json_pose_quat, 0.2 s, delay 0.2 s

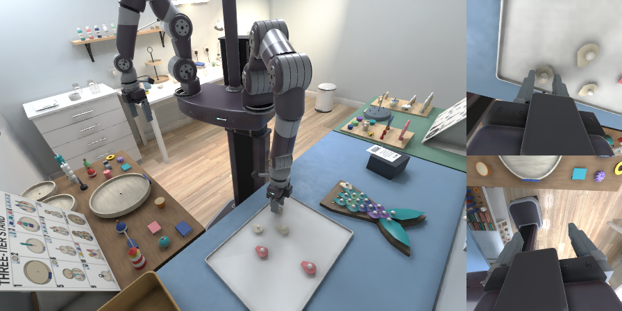R 260 -289 1099, 0 0 -100, 0 -100 0, 94. L 214 346 834, 0 0 -100, 100 -2 0, 38. Base. Camera 753 564 1489, -65 -49 -58, -55 83 -8
{"right": {"position": [0.260, -0.289, 1.099], "rotation": [0.000, -1.000, 0.000, 0.001], "gripper": 0.094}, "left": {"position": [0.214, 0.346, 0.834], "rotation": [0.001, 0.714, 0.700, 0.001], "gripper": 0.038}, "base": [0.000, 0.000, 0.000]}

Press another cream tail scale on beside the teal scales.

{"left": {"position": [0.214, 0.346, 0.829], "rotation": [-0.001, 0.716, 0.698, 0.002]}, "base": [0.000, 0.000, -0.001]}
